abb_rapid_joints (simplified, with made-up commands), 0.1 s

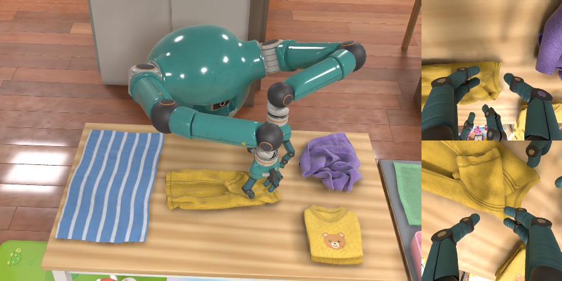R joints 144 38 -86 57 115 -99 -51, 605 -24 846, -12 4 -99, -22 97 6, 42, tips 0 -30 145, 12 29 147, -12 29 147. L joints 151 60 -91 106 -71 81 138, 511 56 842, 14 -7 -99, 48 88 1, 42, tips 0 30 146, 12 -29 146, -12 -29 146. Torso joints 222. Base. Camera 1518 -526 1993, -68 26 -68, 34 94 2
T_ROB_R: MoveAbsJ [143.6,38.1,-86.2,57.4,114.8,-99.5,-51.2], v10, fine, tool0;
T_ROB_R: g_MoveTo 41.7;
T_ROB_R: Set_thumb [0.0,-30.0,145.5];
T_ROB_R: Set_index [11.5,28.8,146.7];
T_ROB_R: Set_middle [-11.5,28.8,147.0];
T_ROB_L: MoveAbsJ [151.3,60.0,-91.1,106.3,-70.7,81.1,138.1], v10, fine, tool0;
T_ROB_L: g_MoveTo 42.2;
T_ROB_L: Set_thumb [0.0,30.3,145.5];
T_ROB_L: Set_index [11.5,-28.9,146.5];
T_ROB_L: Set_middle [-11.5,-29.0,146.5];
Set_torso [222.2];
Set_base [0.0,0.0,0.0];

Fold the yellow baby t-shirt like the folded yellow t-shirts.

T_ROB_R: MoveAbsJ [143.4,36.5,-86.4,55.4,115.1,-98.9,-43.5], v80, fine, tool0;
T_ROB_R: g_MoveTo 41.4;
T_ROB_R: Set_thumb [0.0,-29.8,145.4];
T_ROB_R: Set_index [11.5,29.0,146.7];
T_ROB_R: Set_middle [-11.5,28.9,146.9];
T_ROB_L: MoveAbsJ [151.3,60.4,-91.4,107.3,-72.0,79.8,141.7], v40, fine, tool0;
T_ROB_L: Set_thumb [0.0,30.5,145.5];
T_ROB_L: Set_index [11.5,-28.6,146.4];
T_ROB_L: Set_middle [-11.5,-29.2,146.4];
Set_base [0.0,0.1,0.0];
